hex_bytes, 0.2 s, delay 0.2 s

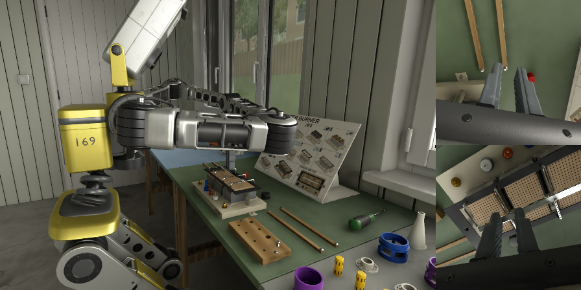R 41 266 826, 0 100 0, -20 0 98, 17. L 52 284 1097, 0 100 0, 99 0 13, 17. Base. Camera 398, 0 23 97, 100 1 0

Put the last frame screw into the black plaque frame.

8A75B184F8077EB3A1D74618681838805801753D7B800800800
